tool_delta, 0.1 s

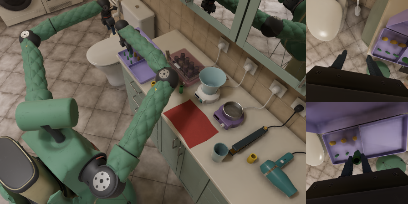R -190 1046 1174, 12 99 8, 54 0 -84, 23. L -331 1013 1359, 6 100 6, 61 1 -79, 60. Base. Camera 1990, -3 81 58, 100 3 0

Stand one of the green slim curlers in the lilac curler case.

R499500505500500500490 L500500500 B500500500
